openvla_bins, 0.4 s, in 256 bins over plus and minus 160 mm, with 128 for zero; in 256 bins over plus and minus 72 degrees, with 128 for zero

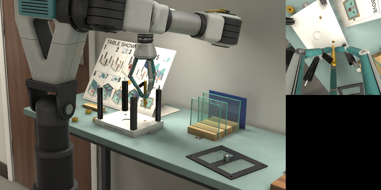R 8 1 1796, 0 96 28, 99 5 -14, 6, tips 0 -9 198, 9 5 198, -8 5 198. Base. Camera 637, 1 -96 -28

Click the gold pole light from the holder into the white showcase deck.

128 144 133 128 128 128 7 128 128 128 128 128 128 128 128 128 128 128 128
